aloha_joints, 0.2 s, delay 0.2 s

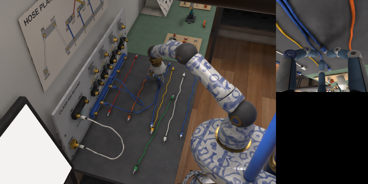R joints 12 60 -18 73 -2 44 20, 585 -290 828, -3 -29 -96, 78 -61 16, 27, tips 0 -21 132, 18 11 132, -19 10 133. Torso joints 552. Base. Camera 30 853 2029, 37 -58 -72, -85 -52 -1
[0.210, 1.051, -0.308, 1.267, -0.027, 0.764, 0.348, 0.19, 0.000, -0.021, 0.132, 0.018, 0.011, 0.132, -0.019, 0.010, 0.133, 0.552, 0.000, 0.000, 0.000]

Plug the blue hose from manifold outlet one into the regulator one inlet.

[0.209, 1.058, -0.307, 1.266, -0.027, 0.756, 0.349, 0.19, 0.000, -0.021, 0.132, 0.018, 0.011, 0.132, -0.019, 0.010, 0.133, 0.552, 0.000, 0.000, 0.000]
